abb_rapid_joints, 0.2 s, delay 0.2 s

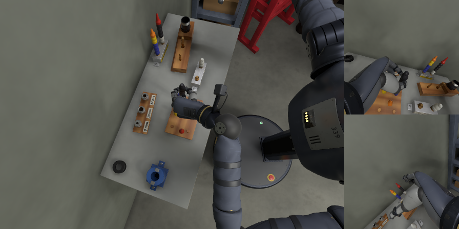R joints -29 68 80 143 68 -90 118, 387 -415 343, 81 37 -46, 37 -92 -10, 96, tips 15 -12 123, 21 106 124, 4 106 125, -13 107 122, -28 104 102. L joints 71 16 -74 113 29 -65 117, 493 -164 180, 5 -80 -60, -100 -4 -3, 5, tips 15 -33 124, 16 -61 125, 7 -44 64, -10 -41 57, -22 -41 52. Torso joints 660. Camera 491 89 763, 7 -27 -96, -100 4 -8
T_ROB_R: MoveAbsJ [-28.9,68.5,80.3,143.3,68.1,-90.1,118.1], vmax, fine, tool0;
T_ROB_R: g_MoveTo 96.0;
T_ROB_R: Set_thumb [14.9,-12.0,123.1];
T_ROB_R: Set_index [21.1,105.6,124.2];
T_ROB_R: Set_middle [3.9,106.3,125.3];
T_ROB_R: Set_ring [-12.5,106.7,121.6];
T_ROB_R: Set_little [-28.1,104.3,102.2];
T_ROB_L: MoveAbsJ [70.6,15.6,-73.9,113.5,28.7,-65.2,117.2], vmax, fine, tool0;
T_ROB_L: g_MoveTo 4.7;
T_ROB_L: Set_thumb [14.7,-32.7,123.7];
T_ROB_L: Set_index [15.7,-60.8,124.9];
T_ROB_L: Set_middle [6.9,-43.9,64.5];
T_ROB_L: Set_ring [-9.7,-40.7,57.1];
T_ROB_L: Set_little [-21.6,-40.9,52.1];
Set_torso [659.5];

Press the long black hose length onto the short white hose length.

T_ROB_R: MoveAbsJ [-28.9,68.4,80.3,143.3,68.1,-90.1,118.1], vmax, fine, tool0;
T_ROB_L: MoveAbsJ [74.8,5.4,-74.9,105.3,37.6,-58.2,109.4], vmax, fine, tool0;
T_ROB_L: g_MoveTo 0.0;
T_ROB_L: Set_thumb [16.3,-45.8,119.9];
T_ROB_L: Set_index [17.5,-49.3,121.4];
T_ROB_L: Set_middle [6.9,-44.9,62.5];
T_ROB_L: Set_ring [-9.8,-40.8,56.8];
T_ROB_L: Set_little [-21.4,-41.2,51.3];
